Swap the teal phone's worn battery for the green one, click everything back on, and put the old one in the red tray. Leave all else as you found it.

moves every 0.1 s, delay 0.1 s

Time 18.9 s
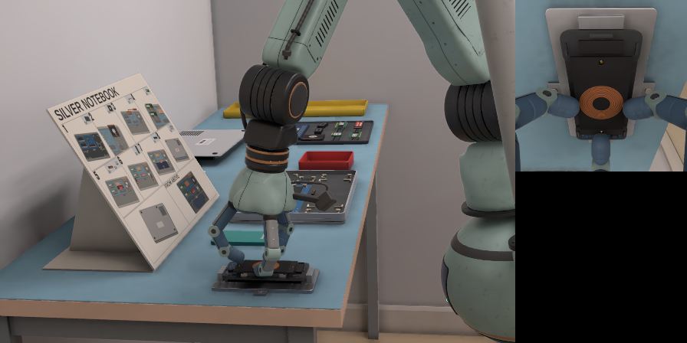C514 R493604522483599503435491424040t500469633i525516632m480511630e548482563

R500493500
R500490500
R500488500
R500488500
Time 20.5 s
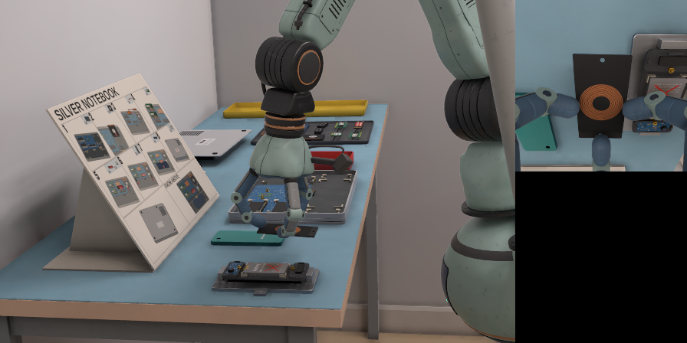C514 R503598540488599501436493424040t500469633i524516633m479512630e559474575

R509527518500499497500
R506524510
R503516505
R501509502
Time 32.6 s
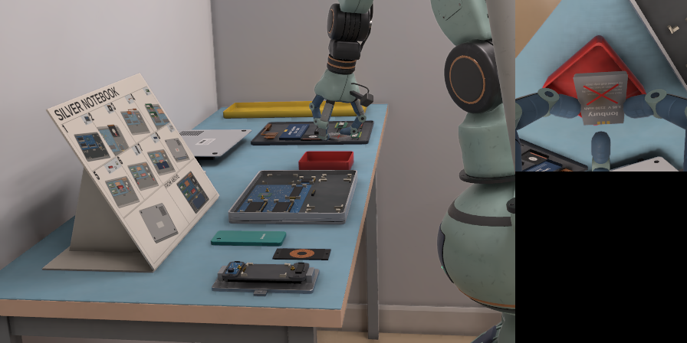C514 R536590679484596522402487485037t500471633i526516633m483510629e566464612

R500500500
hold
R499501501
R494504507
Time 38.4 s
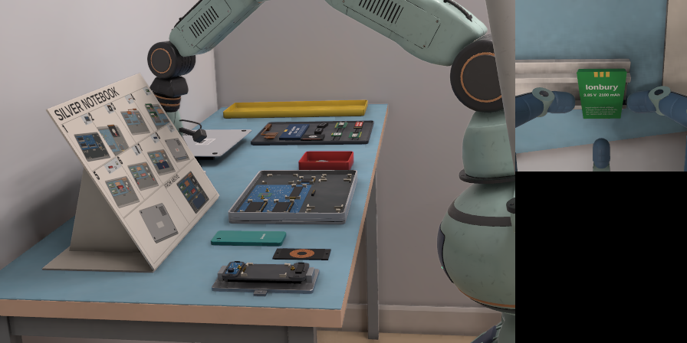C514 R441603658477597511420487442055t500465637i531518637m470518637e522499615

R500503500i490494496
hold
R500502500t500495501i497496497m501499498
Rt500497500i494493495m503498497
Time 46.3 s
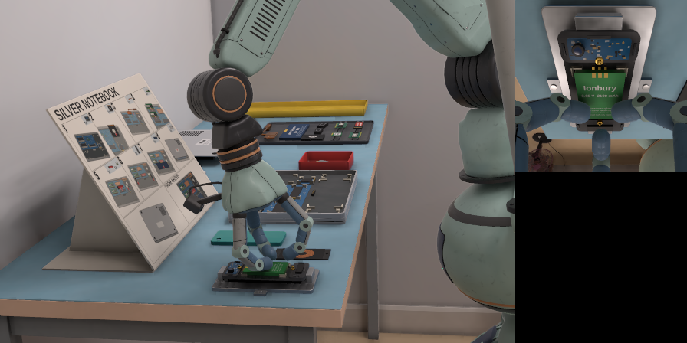C514 R501603520526596495564487576023t500480632i517509633m483510633e534479558

R500506500
R500506500
R500507500
R500508500t500499501i501500501
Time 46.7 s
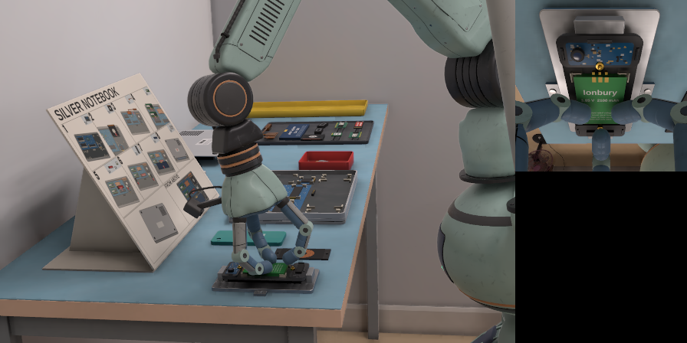C514 R501604520525597495564487576022t500481631i516510632m483510633e533480557

R501509500
R501510500t500498503
Rt500497504i502499504
Ri503499504
Rt500496505
Ri503498505
R501508500t500495506i504498505
R501499500
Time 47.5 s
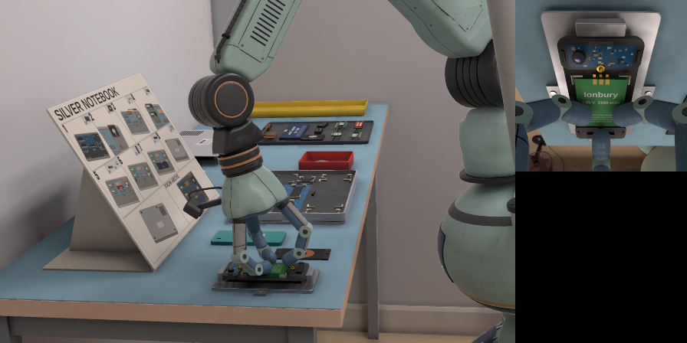C514 R500605520524597495564488576022t500482630i516511631m483510633e533480557

R502490501500499499500t500487506i511501505m494503500
R502487503500492500500t500478505i521509507m486508504
R503487507500482500500t500485502i513509503
R504490508500473501500t500495499i506506500
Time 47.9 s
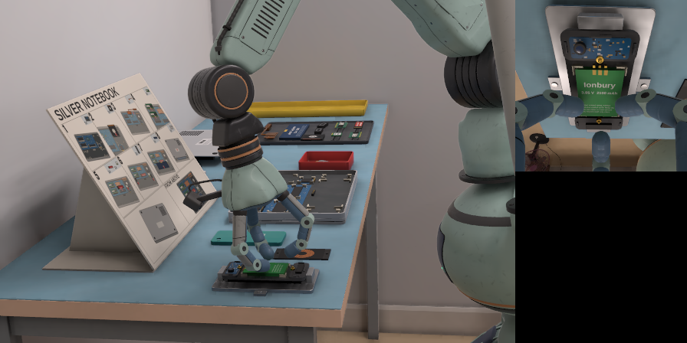C514 R501601521525597496560488579040t500469637i526512637m478513634e535478558

R504493508500467501500i499502498
R504495509500465501500
R504496509500464502500t500501500
R504497509499464502500
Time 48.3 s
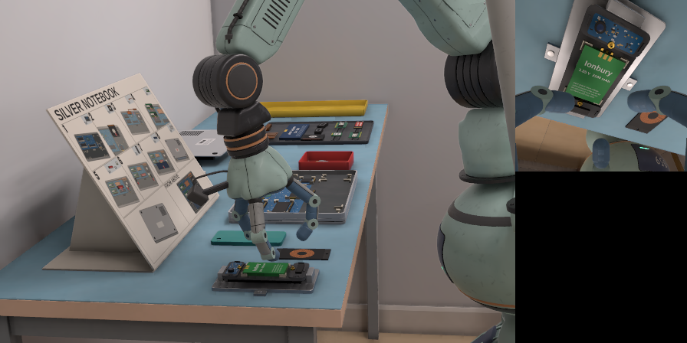C514 R502598525523597507519488598055t500464636i531518637m469518637e538476558

R504498509499465501500
R504498508499465501500
R504499508499465501500
R504499509498464501500
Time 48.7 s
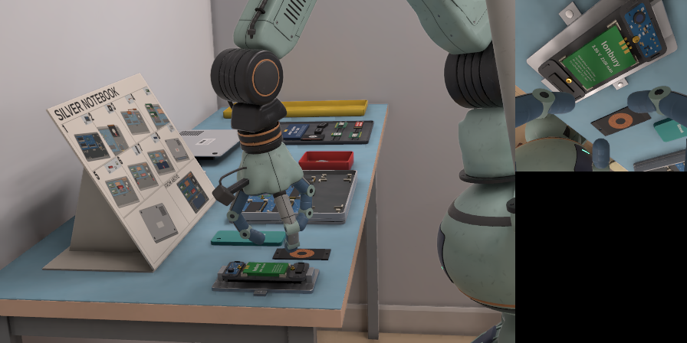C514 R504597529514598516467490594055t500465637i531518637m469518637e541473558

R504499509498464501500
R504500508498465500500
R504500509498464500500
R504500509498464500500
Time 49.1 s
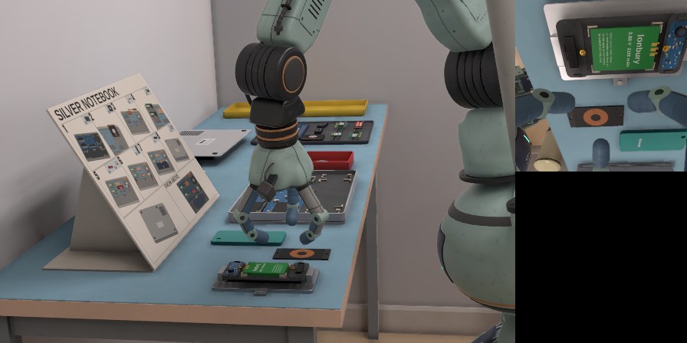C514 R505596533503598518423491563055t500465637i531518637m469518637e545469560

R504500509498465500500
R504500509498465500500
R504500510499464499500
R504500510499464499500
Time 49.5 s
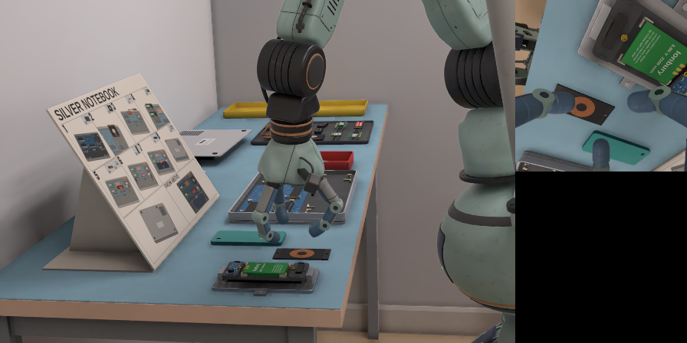C514 R507596536494599514402492515055t500465637i531518637m469518637e550466564

R504501510499465499500
R504501511498465498500
R504502511499465498500
R503502511499466498500
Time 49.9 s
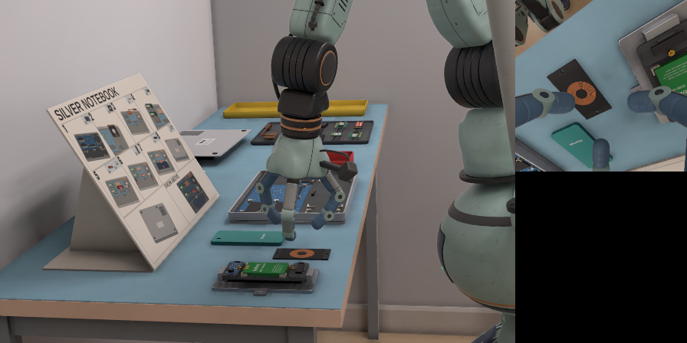C514 R509597540490599508407494463055t500465637i531518637m469518637e553464568

R504503510499470498500
R504504511500479499500
R504505511500488500500
R503503507500495500500
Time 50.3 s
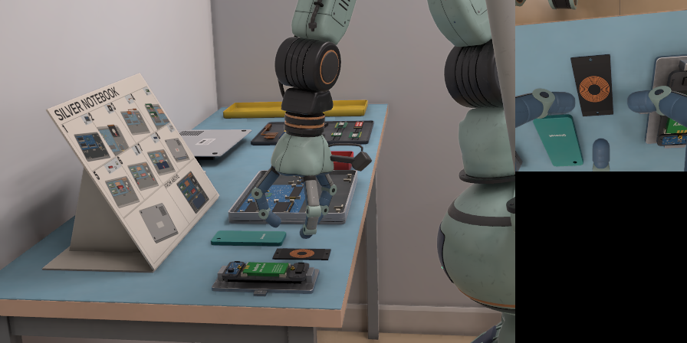C514 R510598545490599503431495428055t500465637i531518637m469518637e554463572

hold
hold
R499500500500500500500
hold
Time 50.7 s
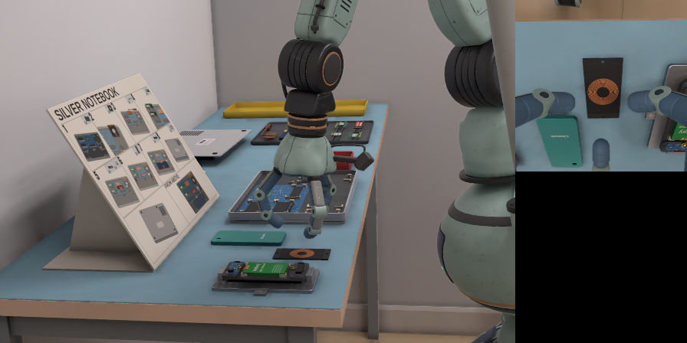C514 R511599547490599502434495425055t500465637i531518637m469518637e554462573

R500500500
R500501500
R497504500
R494508500
R493512500500499500500
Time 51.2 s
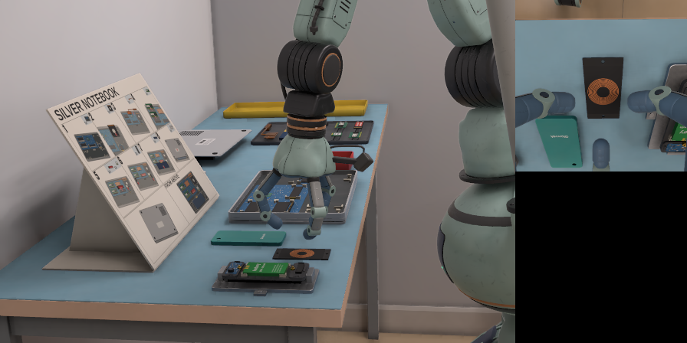C514 R510599547490599502434495425055t500465637i531518637m469518637e553463572

R493515500
R494514500
R495513500
R498510501
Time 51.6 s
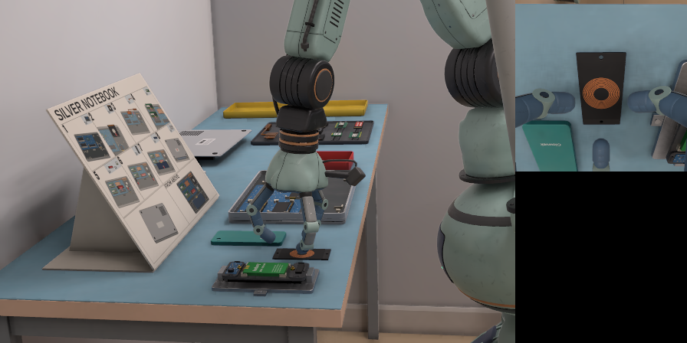C514 R507605547490599502435495424055t500465637i531518637m469518637e547466570

R499508501
R500505500
R500503500t500501499i499499499m501499499
R500504500t500502500i496498499m503498499
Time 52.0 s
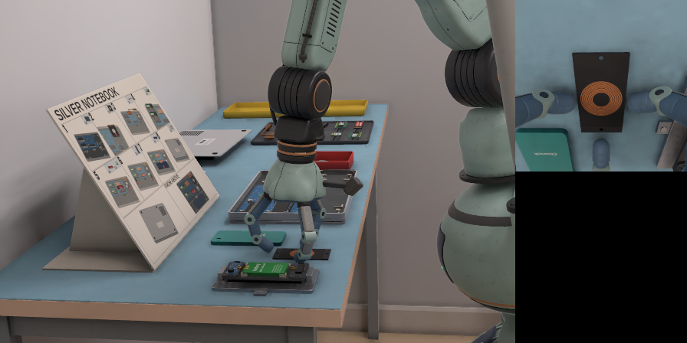C514 R507608547490599502435495424055t500465636i531518636m469518637e544468569

R499505500t500505499i493496498m507496497
R499505500t500507498i490494497m509495496
R499506499
Rt500506498i493496495m505497495
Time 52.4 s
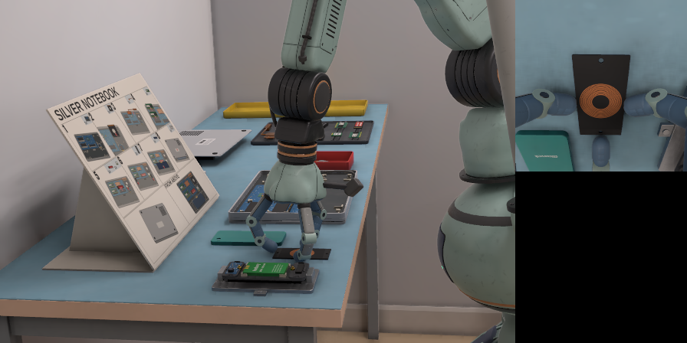C514 R507609547490600502435495424045t500467634i526516634m475514634e544469569

R498505499t500509496i492495495m504498496
R498505499
Ri494493497
hold
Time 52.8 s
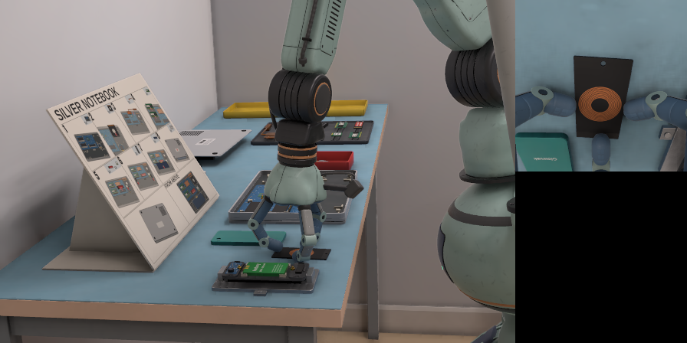C514 R507610548490600502435495424041t500466632i525517632m481511629e543469568

hold
R498501498
R498498498
R498493499
R499487499i495490496
R498481496
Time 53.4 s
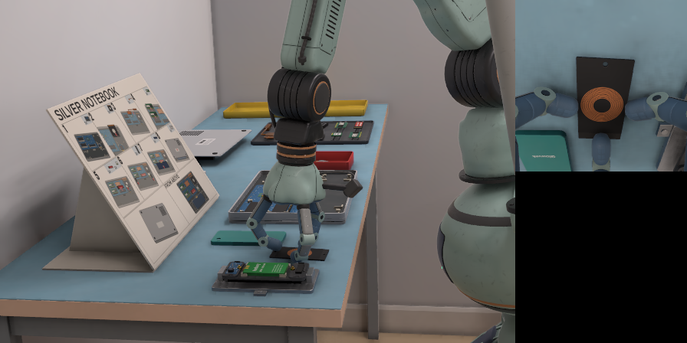C514 R507609547490599502435495424040t500468633i525519633m481511629e544469569

R495477490
R490477481
R486481473
R483488468500500499500
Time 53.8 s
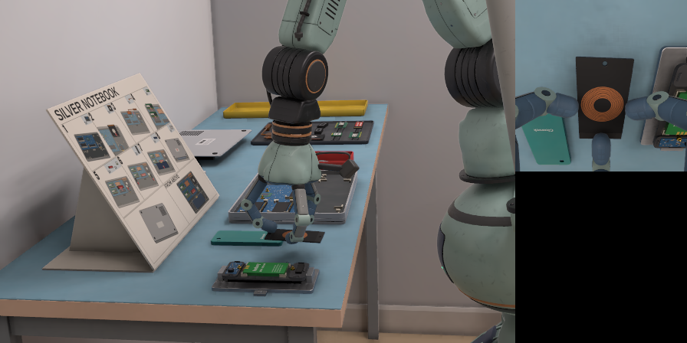C514 R504599543489599502435495424040t500468633i525519633m481511629e550465570

R482496467
R483502467
R485506471
R488508478
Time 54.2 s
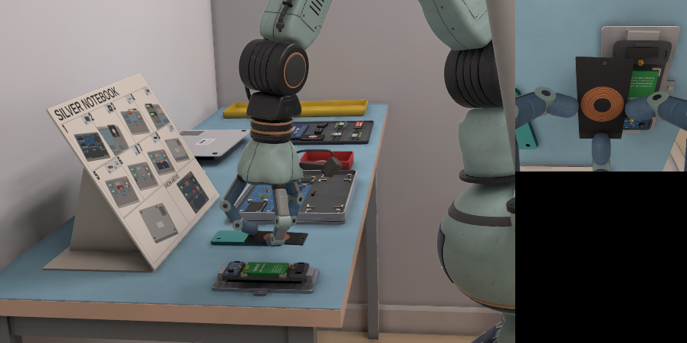C514 R497597529491600502435496424040t500468633i525519633m481511629e546468563

R492509485
R496506492
R499502498
hold
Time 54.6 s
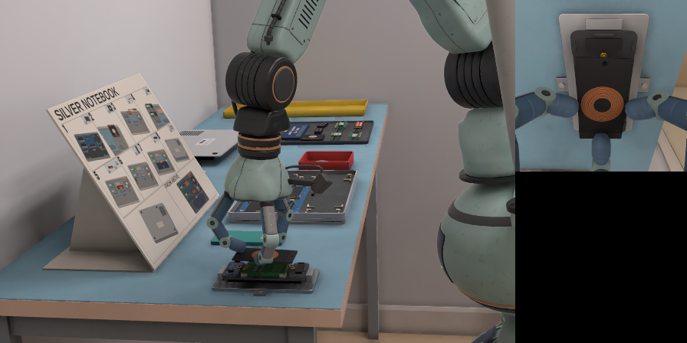C514 R493600522491600502435496424040t500468633i525519633m481511629e542472558

hold
R500503500500498499500i493489495
R500506500499496497500
R500507499i493488495
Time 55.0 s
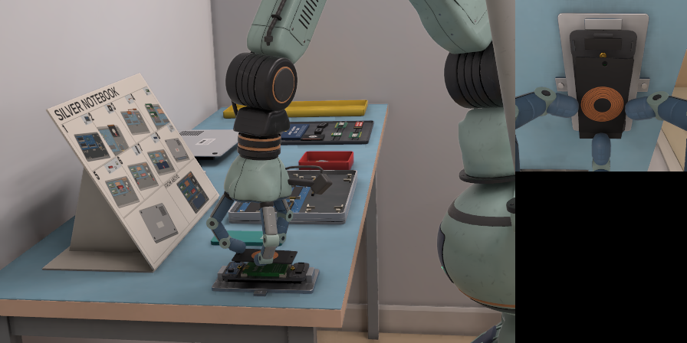C514 R493600522491600502436496424040t500468633i525519633m481511629e542473558

R500506499500499499500
R501505500
R500504500
R500505500
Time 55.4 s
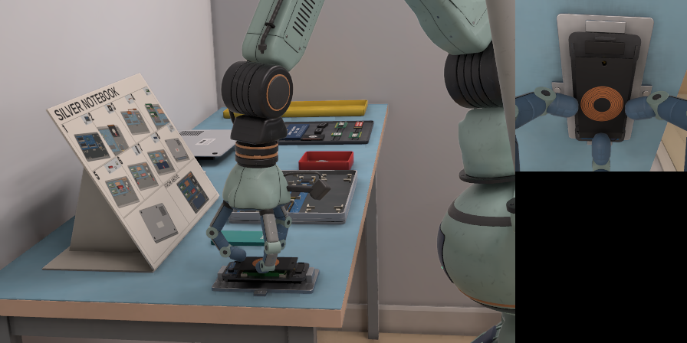C514 R493603521493600501438497422041t500468633i526518633m481511629e540474557

R500505501i491492495
R500506501
R500509500
R500510500t500504499i496494498m497501501
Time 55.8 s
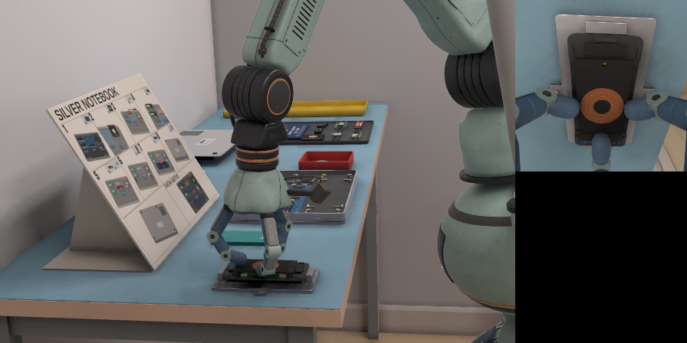C514 R493605521493600501438497422039t500470632i525518632m481511629e539475557

R499511500
R499511500
hold
hold
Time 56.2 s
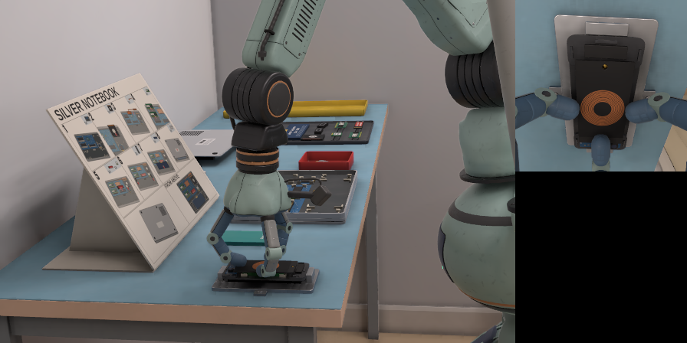C514 R494605522494600501438497422040t500470630i525519630m480511629e538475557

R499504500
R499499500t500503501i497495501
R500498500t500501500i499498500m501500500
Rt500499500i500501500m500500499
R500499500t500497502i502502503m498501499
